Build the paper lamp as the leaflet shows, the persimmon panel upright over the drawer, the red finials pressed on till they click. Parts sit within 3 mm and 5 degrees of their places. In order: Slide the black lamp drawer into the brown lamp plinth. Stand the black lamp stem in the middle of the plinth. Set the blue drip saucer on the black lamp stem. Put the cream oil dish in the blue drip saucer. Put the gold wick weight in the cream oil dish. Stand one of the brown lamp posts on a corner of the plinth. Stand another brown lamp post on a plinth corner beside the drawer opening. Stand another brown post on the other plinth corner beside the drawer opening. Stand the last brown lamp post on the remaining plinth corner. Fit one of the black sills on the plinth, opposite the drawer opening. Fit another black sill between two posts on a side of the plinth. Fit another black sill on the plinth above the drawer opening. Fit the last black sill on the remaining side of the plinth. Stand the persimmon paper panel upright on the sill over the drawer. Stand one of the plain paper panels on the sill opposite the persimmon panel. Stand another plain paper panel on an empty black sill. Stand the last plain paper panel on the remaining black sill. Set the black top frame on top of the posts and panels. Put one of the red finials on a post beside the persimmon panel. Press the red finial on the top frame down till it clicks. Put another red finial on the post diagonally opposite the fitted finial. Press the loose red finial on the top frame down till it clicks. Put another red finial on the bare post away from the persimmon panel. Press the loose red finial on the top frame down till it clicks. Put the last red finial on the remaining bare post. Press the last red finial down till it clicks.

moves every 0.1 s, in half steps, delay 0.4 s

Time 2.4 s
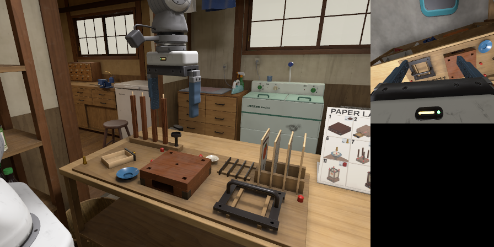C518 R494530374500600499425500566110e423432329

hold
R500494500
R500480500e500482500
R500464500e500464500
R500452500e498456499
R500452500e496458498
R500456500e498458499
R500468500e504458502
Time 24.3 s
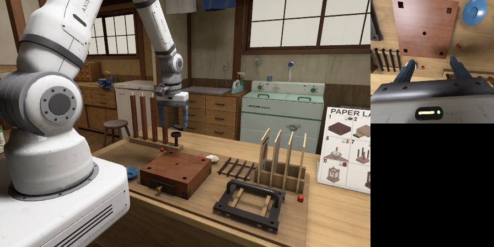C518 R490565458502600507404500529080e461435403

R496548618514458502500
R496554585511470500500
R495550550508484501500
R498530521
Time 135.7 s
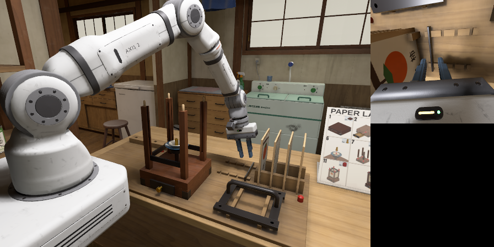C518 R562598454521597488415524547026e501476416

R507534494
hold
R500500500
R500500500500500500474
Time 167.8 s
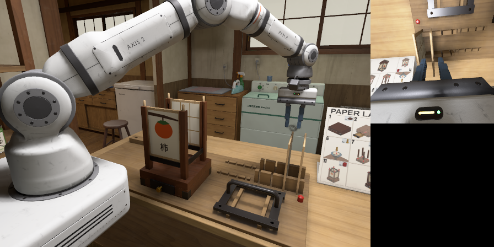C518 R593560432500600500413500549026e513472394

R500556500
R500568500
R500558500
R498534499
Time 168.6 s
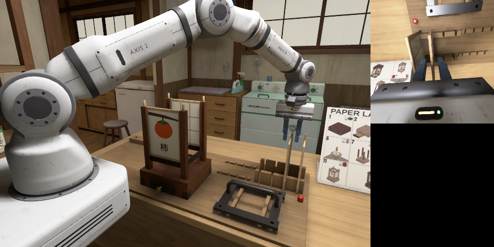C518 R593573432500600500413500549026e516477395

hold
hold
hold
hold
hold
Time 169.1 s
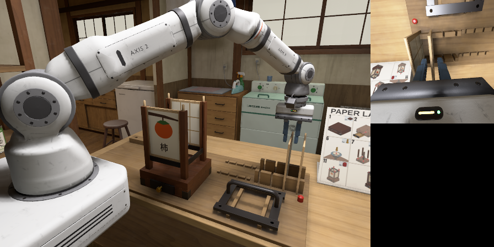C518 R593574432500600500413500549019e516478395

hold
R500468500
R500434500
R494408499
R487402501
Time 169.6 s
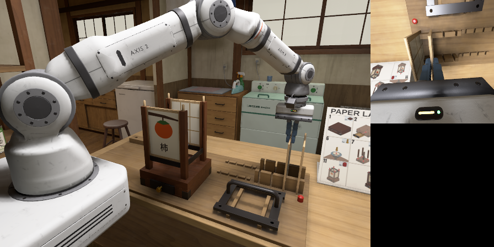C518 R593574432500600500413500549005e516478395

R463396506
R438392508
R417396510
R408404510
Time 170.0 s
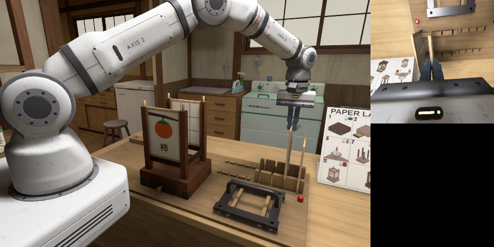C518 R592559432500600500413501549005e514472394

R403412512
R399412513
R397414512
R397414512
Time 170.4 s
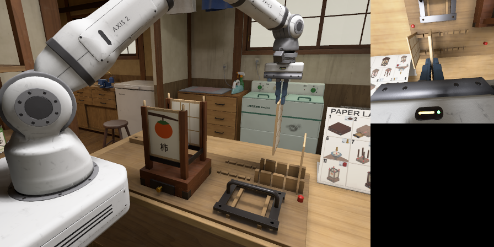C518 R578537434501600500413501549005e502455392

R398416514
R398414514
R398414514
R398416514
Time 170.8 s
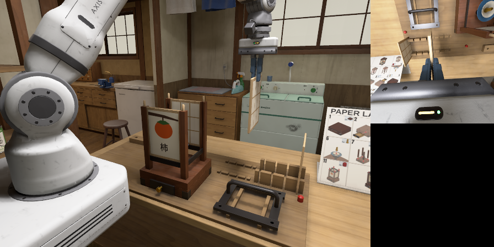C518 R557519437501600500413501549005e484438388

R395420515
R391426516
R384438517
R378452519
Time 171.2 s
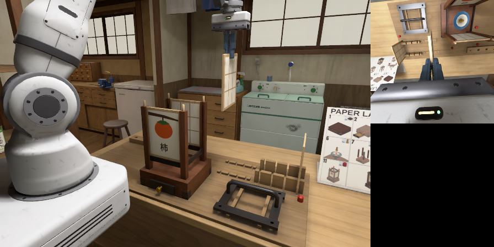C518 R535501440501600500413501549005e467428382

R373470521501500503500
R371490520
R374512519
R383528519
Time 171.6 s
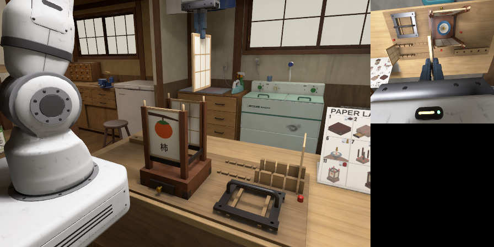C518 R511486444501600500413501549005e452422375

R415540515
R450544511
R480532506
hold
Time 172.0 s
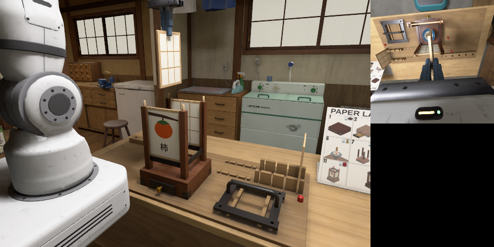C518 R485485448501600500413501549005e441419367

hold
hold
hold
R500500500
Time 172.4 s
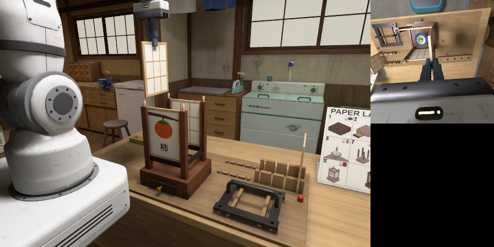C518 R475493450500600500413500549005e438419366

R500504500
R500508500
R500512500
R500512500
R500512500
R500510500
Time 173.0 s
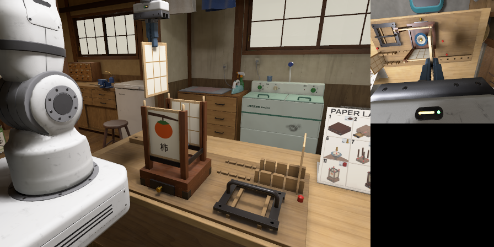C518 R475493450500600500413500549005e439419366

R500510500
R500510500
R500512500
R500512500
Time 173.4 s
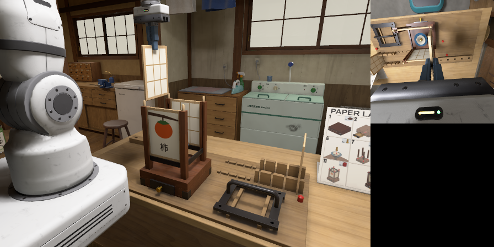C518 R475496450500600500413500549005e439419366

R500512500
R500510500
R501510498
R501508498
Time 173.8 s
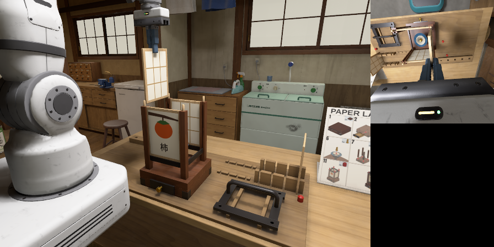C518 R475498450500600500413500549005e439419367

hold
hold
R499532502
R499570502
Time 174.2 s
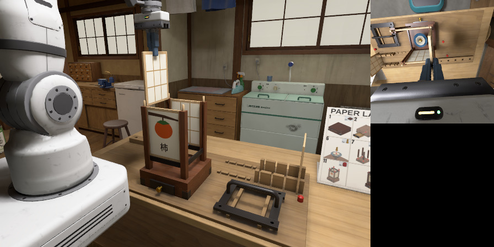C518 R475500450500600500413500549005e439419367

R500598500
R500606500500502500500
R500612500
R500610500500500500500
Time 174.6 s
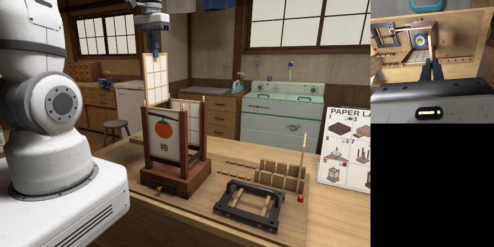C518 R475503450500600500413500549005e440419368

R500596500
R501576498
R499548497
R500526500
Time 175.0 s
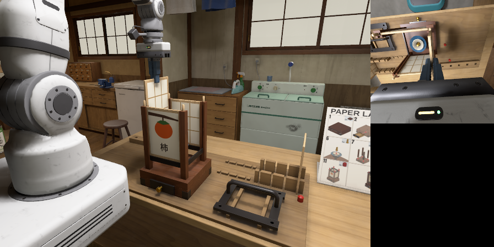C518 R475526450500600500413500550005e443421376

R500510500
hold
hold
hold
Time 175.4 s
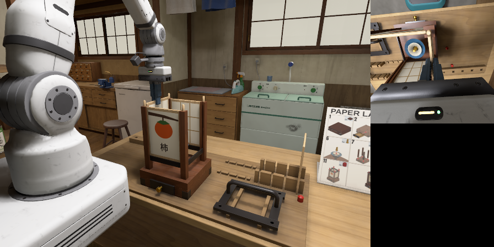C518 R475543450500600500413500549005e447424385

R500500500500500500513
hold
hold
hold
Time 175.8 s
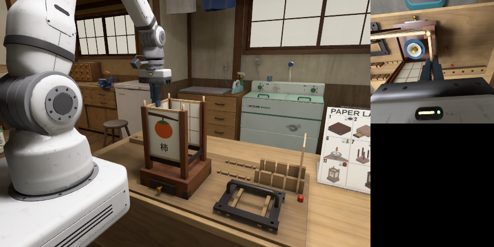C518 R475544450500600500413500549005e447424386

hold
hold
R500468500
R503434499
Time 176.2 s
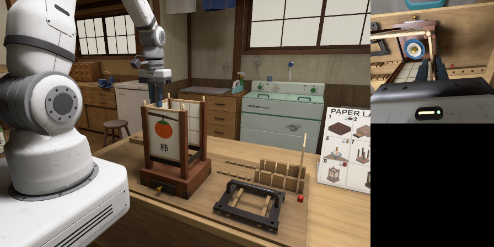C518 R475544450500600500413500549018e447424386

R516416498
R537416496
R574432495
R607452490500500500508
R626480487
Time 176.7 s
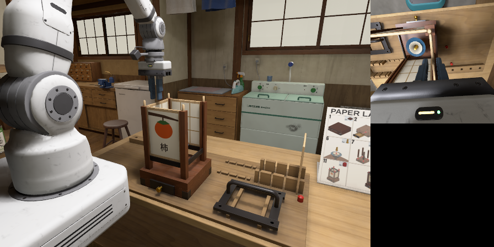C518 R476535450500600500413500549018e446423382

R628504486498500499500
R627524483
R626538481
R623546477
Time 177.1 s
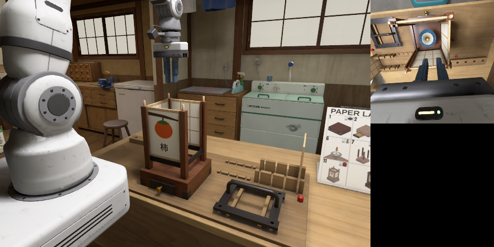C518 R493522448499600500413499549018e447422377

R623548477
R621548477
R622548475
R622548475
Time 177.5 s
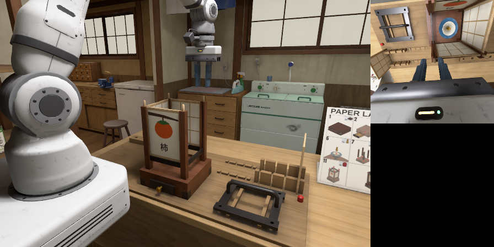C518 R520527444499600500413499549026e461426384

R622548475
R621548477
R621548477
R621548477
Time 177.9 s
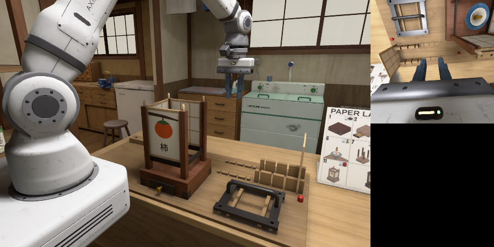C518 R546537439499600500413499549026e478435389

R621550477
R620550476
R613550477
R589544482
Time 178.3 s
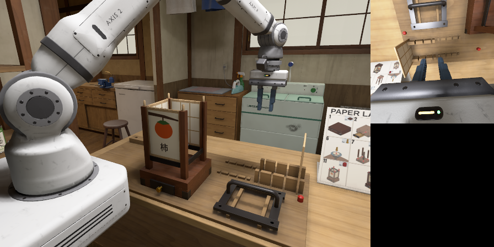C518 R572546433499600500413499549026e496449391

R562534488
R533518495
hold
hold
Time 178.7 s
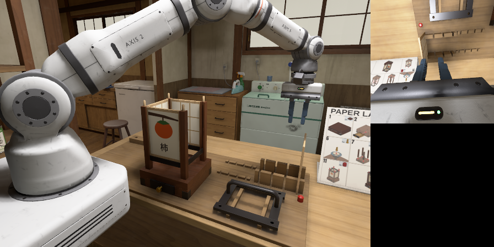C518 R596556428499600500413499549026e513470392

hold
hold
R502530501
R501558503
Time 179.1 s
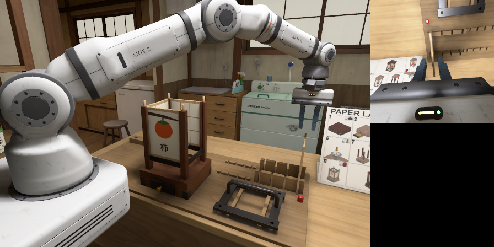C518 R602560427499600500413500549026e519480391

R501568503
R501556503
R500532500
R500512500
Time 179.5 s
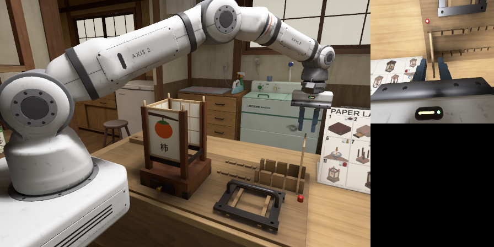C518 R602564427500600500413500549026e519481392

hold
R498498499500498500474
hold
hold
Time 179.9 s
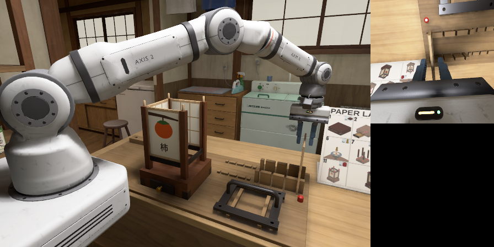C518 R602574427499600500413500549026e521487393

hold
hold
hold
hold
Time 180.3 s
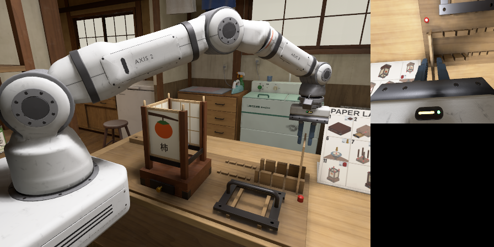C518 R602573427499600500413500549015e521487393

hold
R500468500
R500432500
R494406499
R483398499
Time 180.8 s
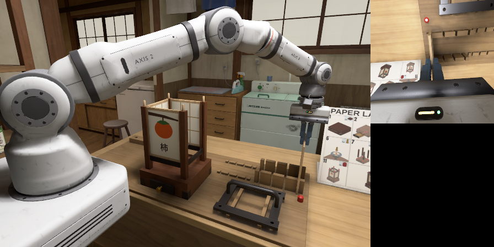C518 R602573427499600500413500549005e521487393

R460390502
R435388504
R415390504
R409396504
